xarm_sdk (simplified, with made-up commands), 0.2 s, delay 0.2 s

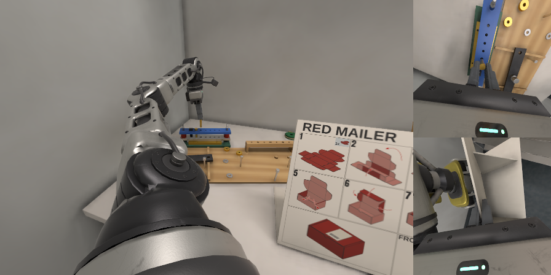R 242 -111 174, -46 35 -81, 87 0 -49, 3. L 225 732 152, 13 -5 -99, -31 -95 1, 13. Base. Head 74 29. Camera 66 87 404, 25 84 -48, 96 -28 0
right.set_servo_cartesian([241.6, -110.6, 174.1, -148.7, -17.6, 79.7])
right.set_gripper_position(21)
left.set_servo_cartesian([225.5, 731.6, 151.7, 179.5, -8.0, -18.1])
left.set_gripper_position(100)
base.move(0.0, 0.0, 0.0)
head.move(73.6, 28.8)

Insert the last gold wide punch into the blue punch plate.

right.set_servo_cartesian([241.6, -110.8, 175.3, -148.3, -17.5, 79.6])
right.set_gripper_position(0)
left.set_servo_cartesian([225.4, 732.4, 148.6, 179.9, -7.8, -18.2])
left.set_gripper_position(0)
